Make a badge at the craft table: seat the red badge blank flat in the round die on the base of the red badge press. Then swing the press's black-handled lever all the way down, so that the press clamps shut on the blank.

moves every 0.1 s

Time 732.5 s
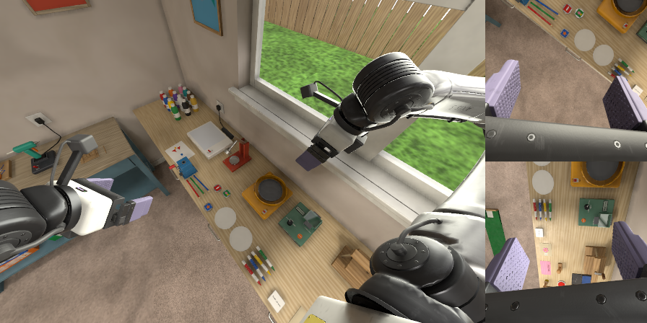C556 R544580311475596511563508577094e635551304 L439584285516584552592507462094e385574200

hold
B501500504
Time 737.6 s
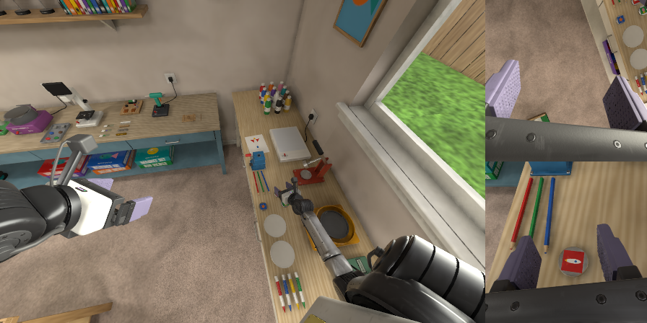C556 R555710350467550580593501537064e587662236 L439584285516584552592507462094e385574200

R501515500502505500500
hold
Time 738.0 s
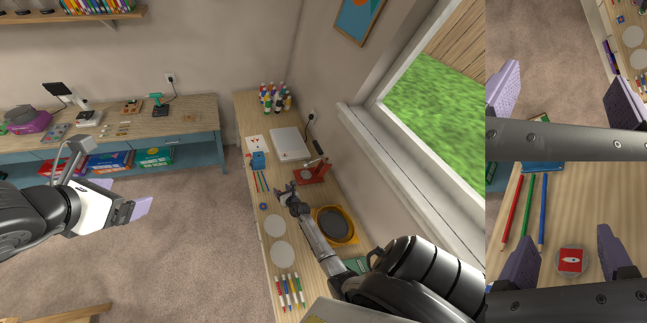C556 R555713350471548583594500533064e584663236 L439584285516584552592507462094e385574200

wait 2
R502500500
hold
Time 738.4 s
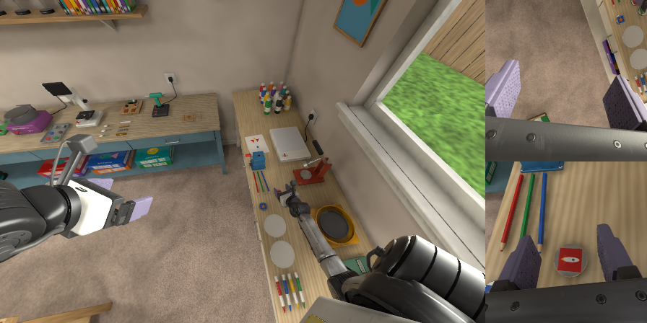C556 R556713350471548583594500533064e584663236 L439584285516584552592507462094e385574200

hold
hold
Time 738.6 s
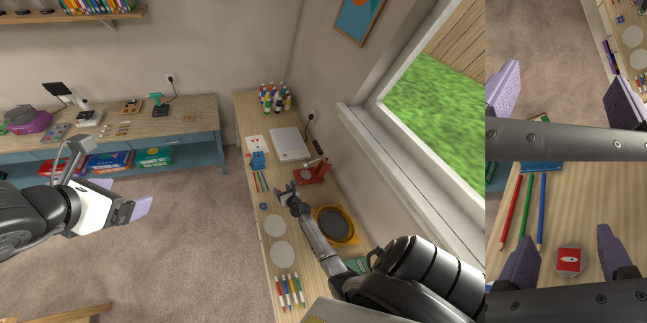C556 R556713350471548583594500533064e584662236 L439584285516584552592507462094e385574200

R496508503
R494516505e492502510
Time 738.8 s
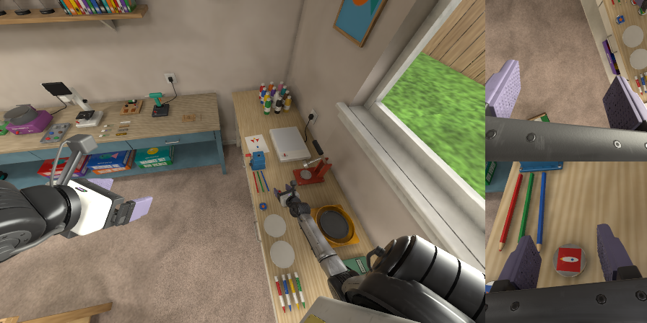C556 R555715350471548583594500533064e584663237 L439584285516584552592507462094e385574200

R495519504e495501511
R498518501e503500510
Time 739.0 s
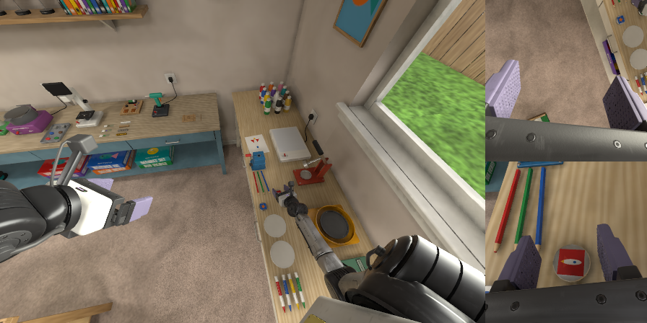C556 R554719351471548583594500533064e583663240 L439584285516584553592507462094e385574200

R501515500e506499509
R500511500e505499507
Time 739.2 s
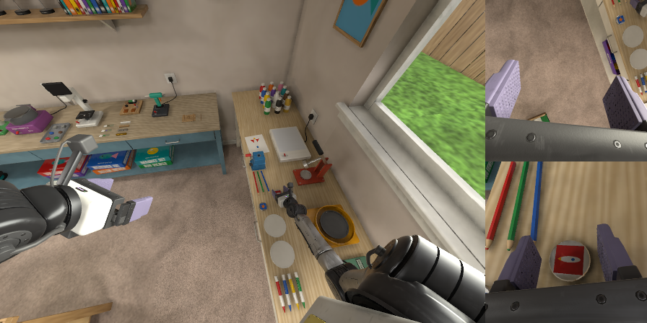C556 R554722351471548583594500533064e584663242 L439584285516584552592507462094e385574200

R499506500e502500504
Re500500501
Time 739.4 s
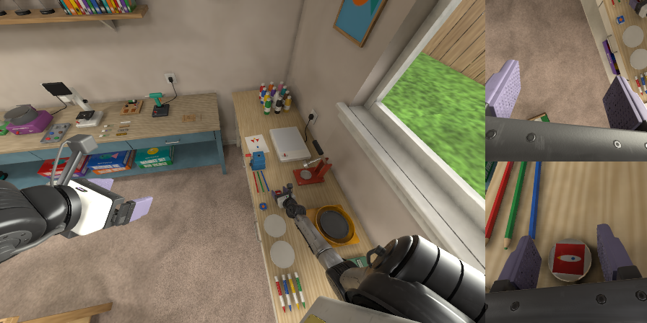C556 R554724351471548583594500533064e585663243 L439584285516584552592507462094e385574200

hold
R500500500500500500480
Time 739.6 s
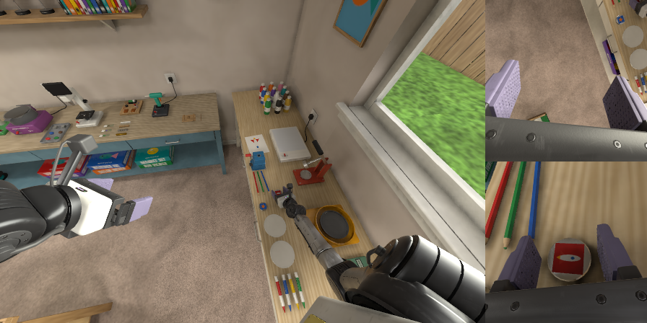C556 R554724351471548583594500533064e585663243 L439584285516584552592507462094e385574200

hold
R500500500
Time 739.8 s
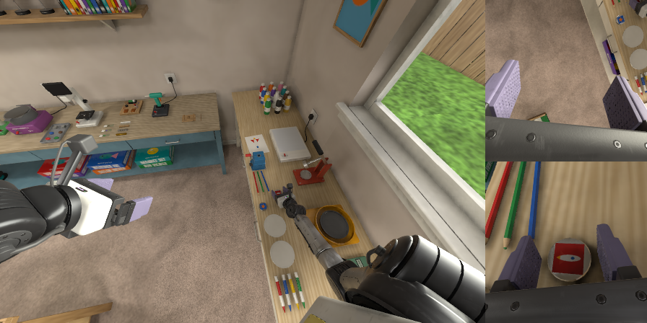C556 R554724351471548583594500533059e585663243 L439584285516584552592507462094e385574200

hold
hold
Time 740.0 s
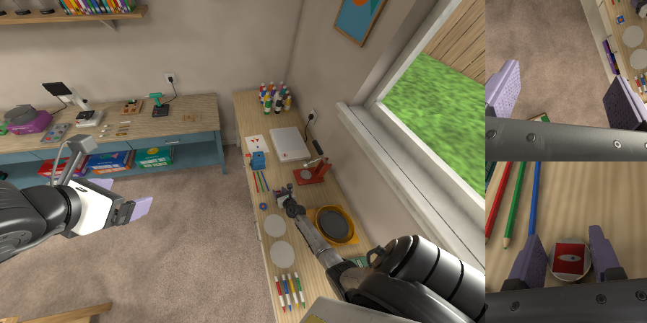C556 R554724351471548583594500533048e585663243 L439584285516584552592507462094e385574200

hold
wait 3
R500492500
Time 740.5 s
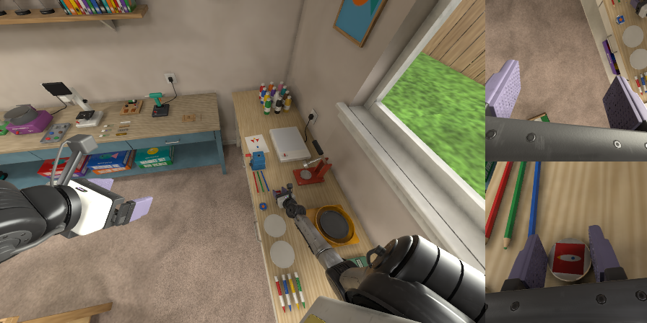C556 R554724351471548583594500533048e585663243 L439584285516584552592507462094e385574200

R502484501500501500500e493501489
R511478504500503500500e492501488
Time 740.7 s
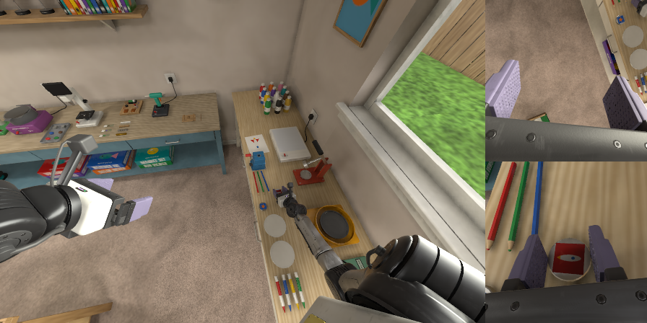C556 R554721351471548583595500533048e583663241 L439584285516584552592507462094e385574200

R523475507500506500500e491501489
R538479512500509500500
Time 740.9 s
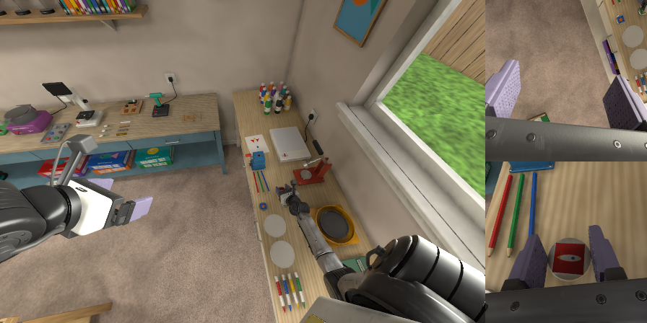C556 R559715353475548584596500529048e581663238 L439584285516584552592507462094e385574200

R548484516500512500500
R554488518500514500500
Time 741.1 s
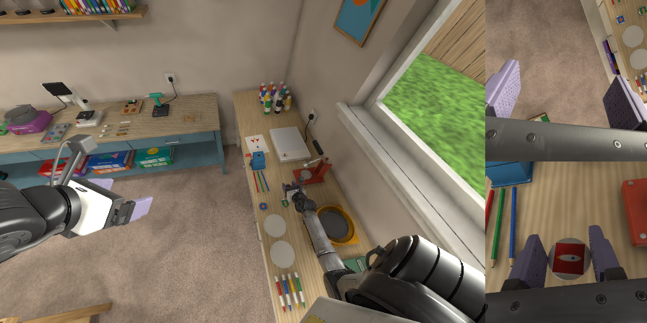C556 R570712356482548586598501520048e581663239 L439584285516584552592507462094e385574200

R554492517500514499500
R552495515500514499500
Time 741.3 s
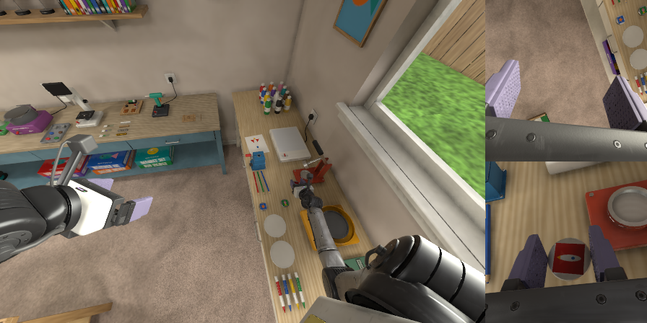C556 R582710360491548587600500510048e580664241 L439584285516584553592507462094e385574200

R548497513500513500500
R537500509500510500500
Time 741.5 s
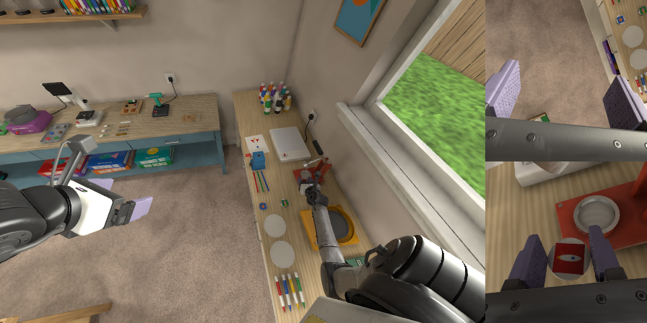C556 R592709362500548587600500500048e579664245 L439584285516584553592507462094e385574200

R526502504500507500500
R513502501
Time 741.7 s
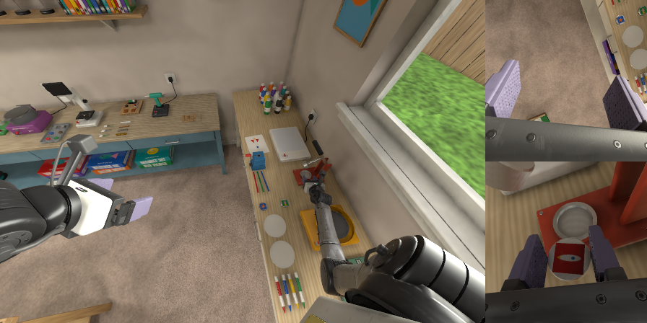C556 R598709364505548587600500495048e580664246 L439584285516584553592507462094e385574200

hold
hold
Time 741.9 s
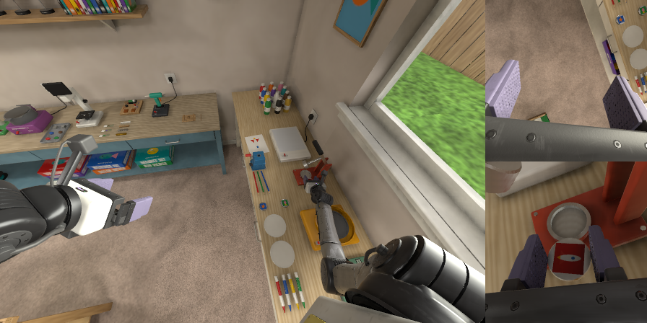C556 R599709364505548587600500494048e580664247 L439584285516584552592507462094e385574200

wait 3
R499500500
hold
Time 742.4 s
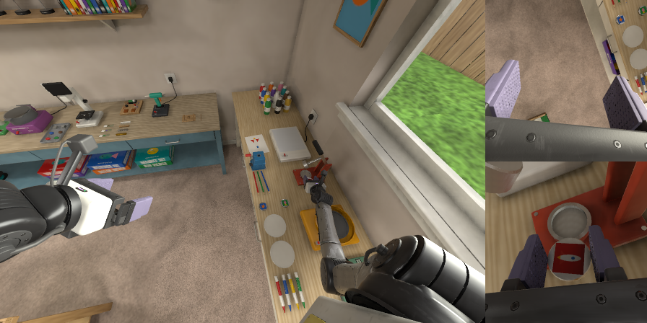C556 R599709364505548587600500494048e580664247 L439584285516584552592507462094e385574200

hold
hold
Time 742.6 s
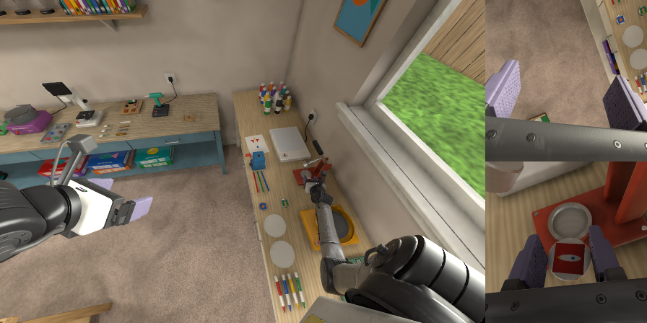C556 R599709364505548587600500494048e579664247 L439584285516584552592507462094e385574200

R501501509
R502502520
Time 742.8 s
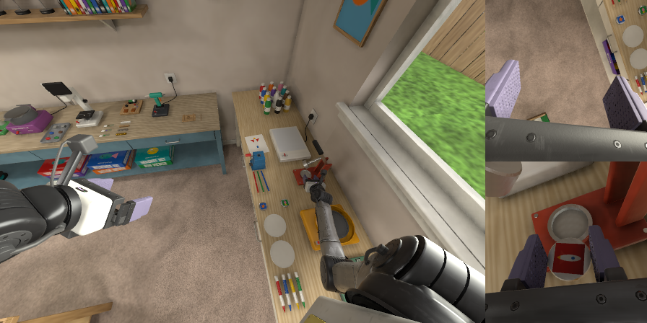C556 R599710366505548587600500494048e580664248 L439584285516584552592507462094e385574200

R502502528
R503504528
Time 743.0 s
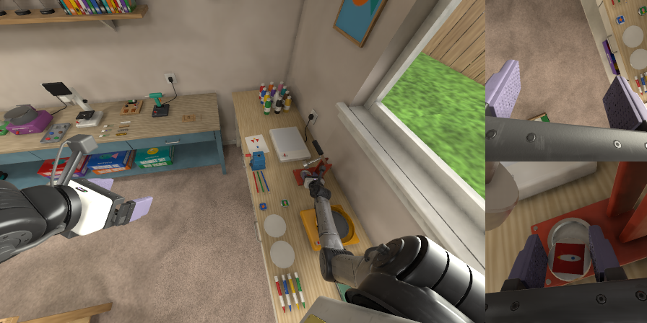C556 R600710373505548587600500494048e581663254 L439584285516584553592507462094e385574200

R502506523
R502507518
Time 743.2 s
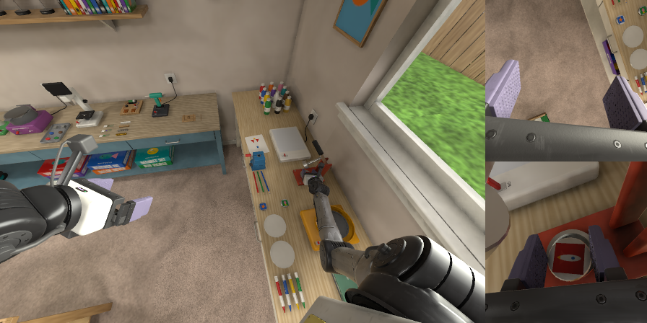C556 R600712377505548587600500494048e582662261 L439584285516584553592507462094e385574200

R501507510
R500507504
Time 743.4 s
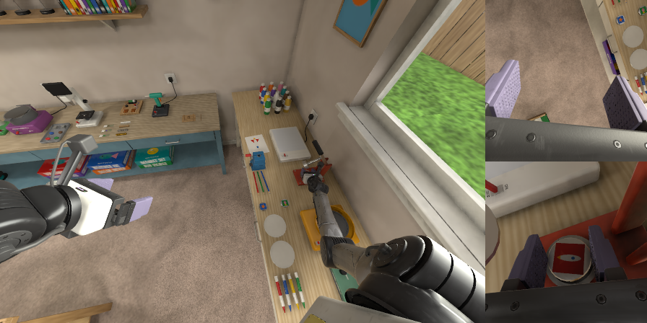C556 R601713379505548587600500494048e583661264 L439584285516584553592507462094e385574200

R500508500
R500507499500500500510
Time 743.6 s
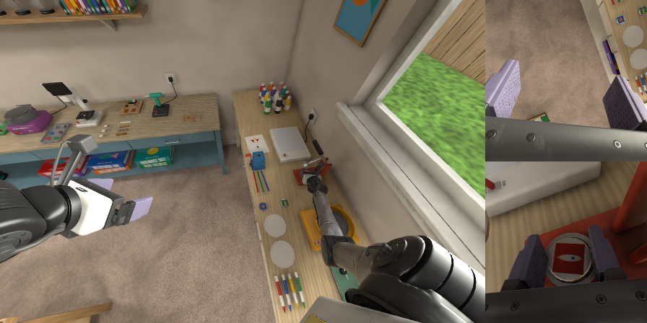C556 R601715379505548587600500494048e584661265 L439584285516584552592507462094e385574200

R501504500
R500501500
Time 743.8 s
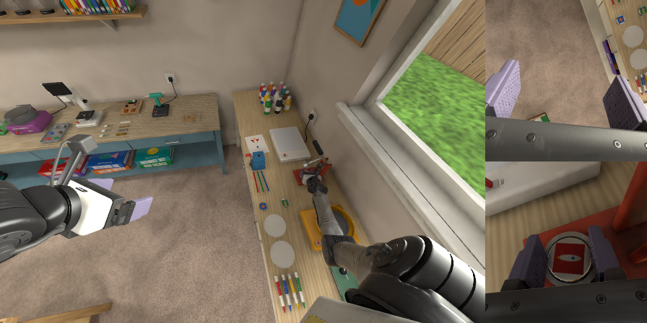C556 R601716379505548587600500494048e585661265 L439584285516584552592507462094e385574200

hold
hold
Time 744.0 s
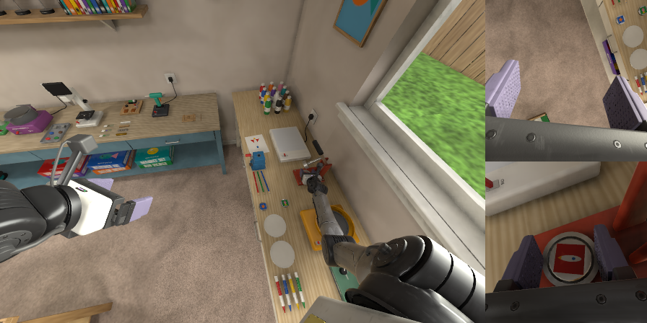C556 R601716379505548587600500494058e585661265 L439584285516584552592507462094e385574200

hold
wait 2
R499495494
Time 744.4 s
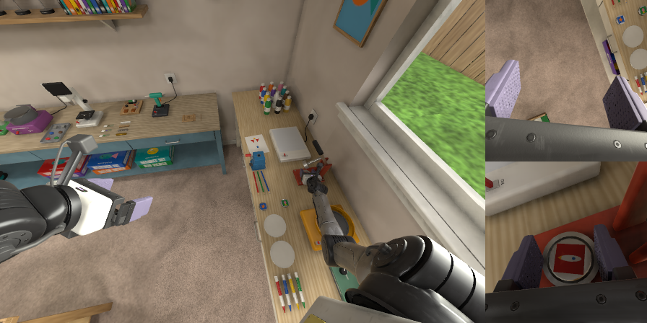C556 R601716379505548587600500494058e585661265 L439584285516584552592507462094e385574200

R499490487
R498490473
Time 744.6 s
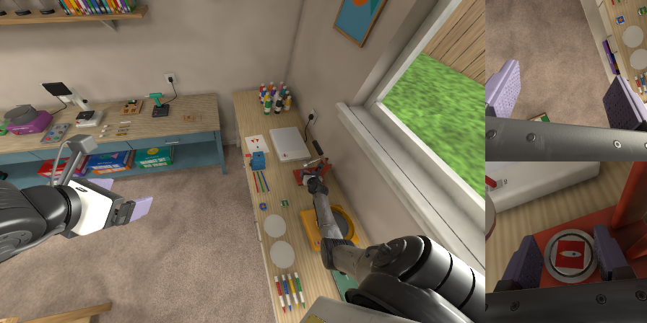C556 R600713377505549587600500494058e583662261 L439584285516584552592507462094e385574200

R498489462500500500460
R498486458499499500460e497504454
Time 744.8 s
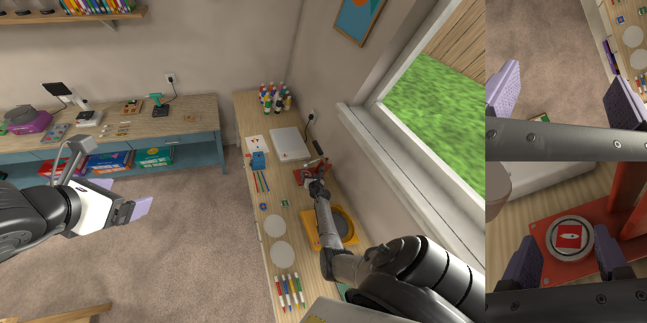C556 R600711368505549587600500494058e580663252 L439584285516584552592507462094e385574200

R498479462499498500460
R499467472499496500500
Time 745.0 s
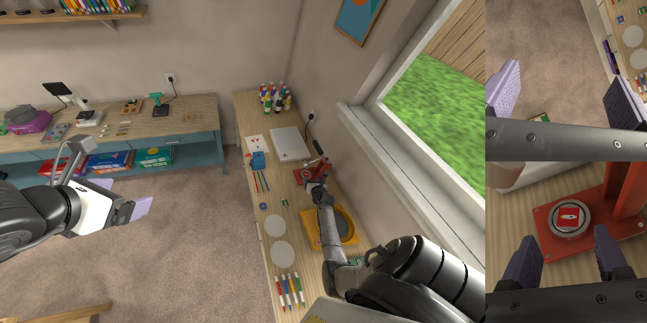C556 R599707360504550587600500495058e580664242 L439584285516584552592506462094e385574200

R498456481498494500500
R499449489498493500500
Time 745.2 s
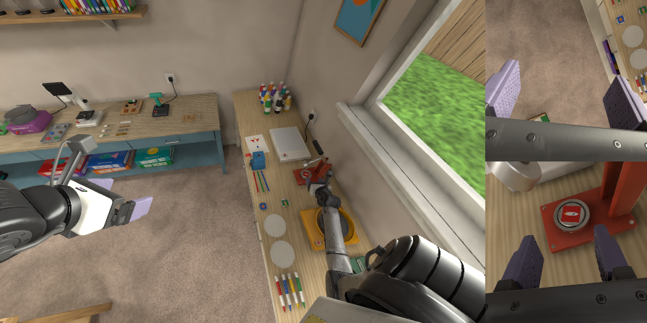C556 R599697355501551586600500499058e581663236 L439584285516584552592507462094e385574200

R500446494498492500500
R499445497497492500460
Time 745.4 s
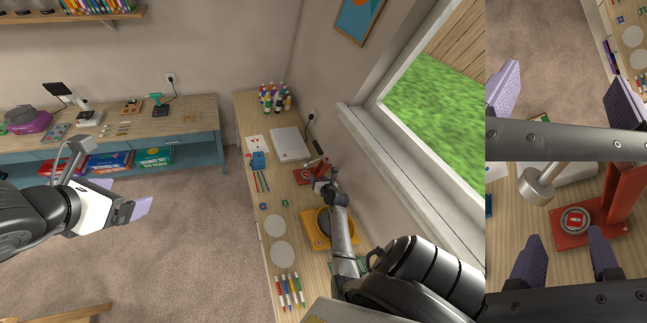C556 R599686353496553585600500505042e585662234 L439584285516584552592507462094e385574200

R499445499497492500465
R498445501497492500500
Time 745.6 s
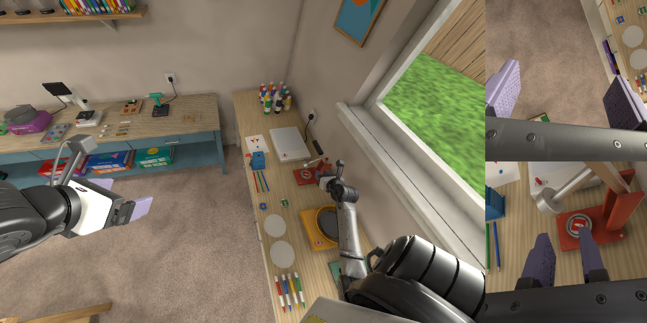C556 R599674353491555583599500511024e590661234 L439584285516584552592507462094e385574200

R499445502497492500500
R499445504497492499500
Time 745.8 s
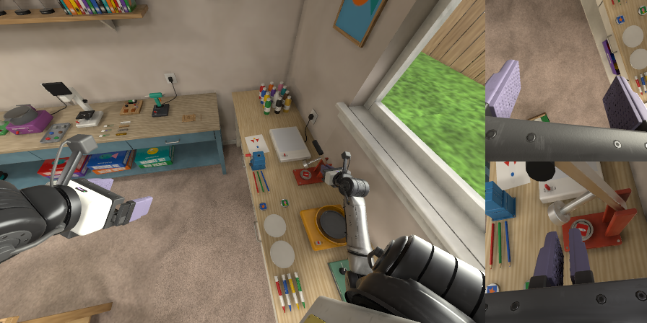C556 R599662353487557581599500516006e596659238 L439584285516584552592507462094e385574200

R498446506497492499500
R497449512497493500500
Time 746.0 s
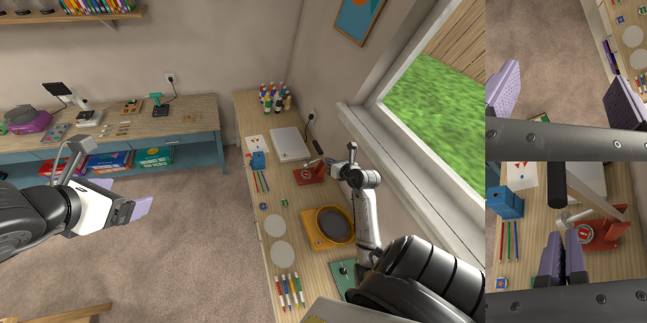C556 R598650354482559579598500522005e604657243 L439584285516584552592507462094e385574200

R496455519498494500500
R495469527499495500500
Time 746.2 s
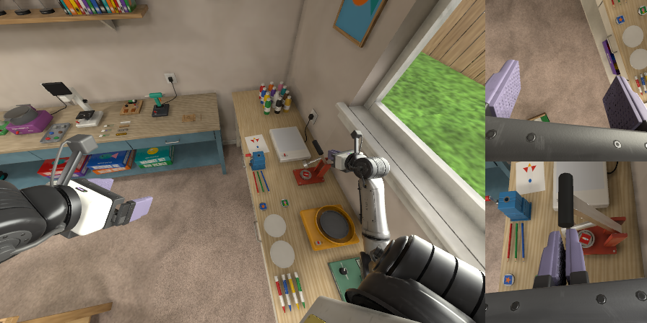C556 R597639358479560577596500526005e609654252 L439584285516584553592507462094e385574200

R495485534499497500500
R494502539
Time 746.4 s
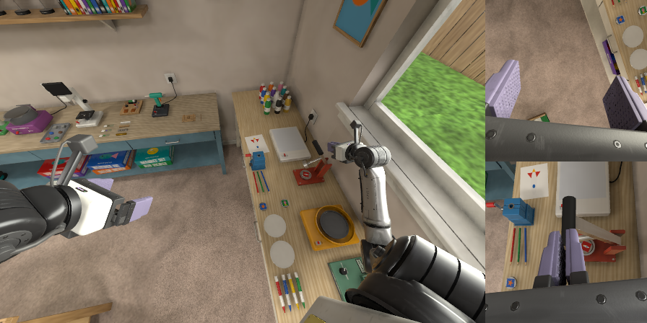C556 R596636365477561576596500529005e611651261 L439584285516584552592507462094e385574200

R493513540
R495518528
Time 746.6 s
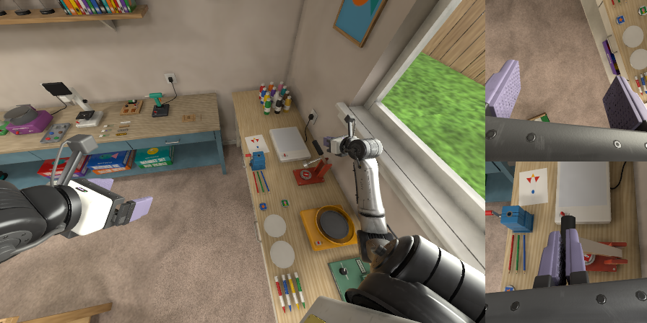C556 R595639374477561576596500529005e610650268 L439584285516584553592507462094e385574200

R497516516
R499511506
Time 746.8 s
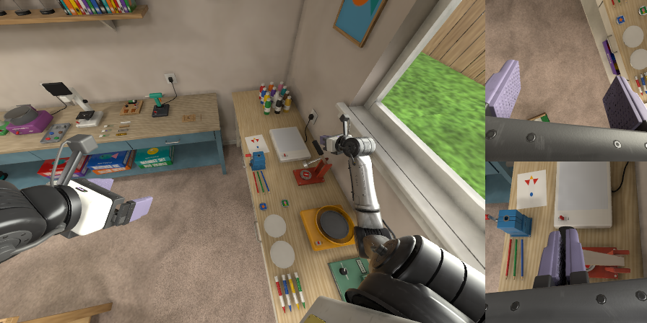C556 R594642378477561576596500529005e609650270 L439584285516584552592507462094e385574200

hold
hold
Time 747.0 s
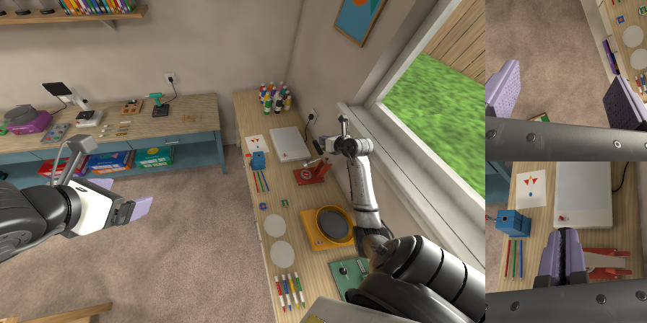C556 R594643379477561576596500529005e609650270 L439584285516584552592507462094e385574200

R500500500
R500501500
R498508500
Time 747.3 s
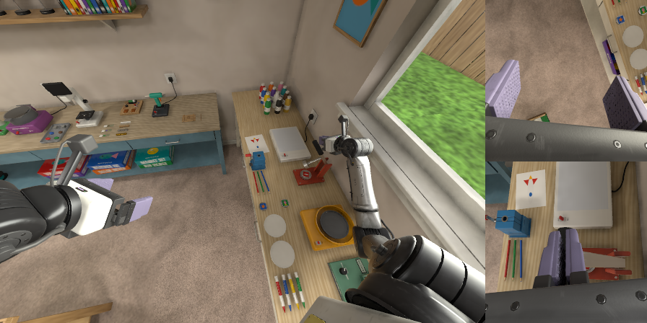C556 R594643379477561576596500529005e609650270 L439584285516584552592507462094e385574200

R495515499
R487520498
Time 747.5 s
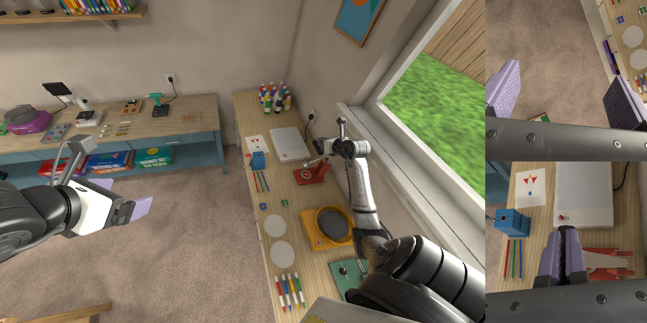C556 R593646378477561576596500529005e607651269 L439584285516584552592507462094e385574200

R478524497
R472533496498500499500
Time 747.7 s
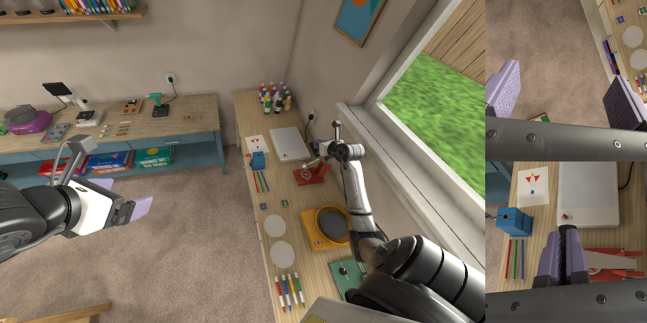C556 R588650378476560576596500529006e604653267 L439584285516584553592507462094e385574200

R471539495
R474544496498500499500
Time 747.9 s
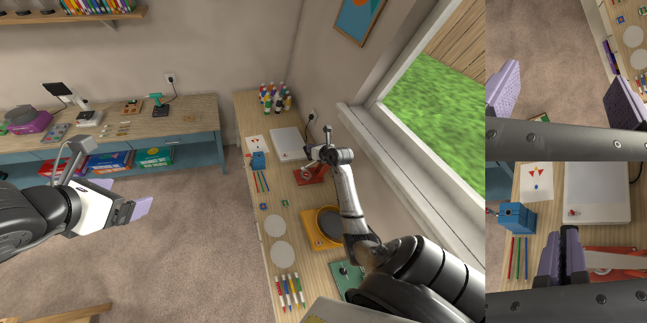C556 R582657377476561576596500529006e600656265 L439584285516584553592507462094e385574200

R477547496498500499500
R481550496
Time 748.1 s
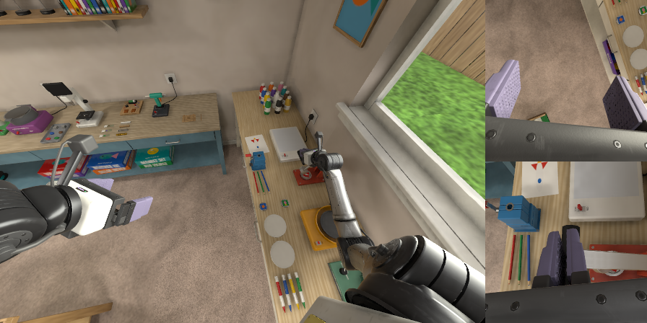C556 R576666376476561575596501530006e596658263 L439584285516584552592507462094e385574200

R485551497498500498500
R490549497497500498500
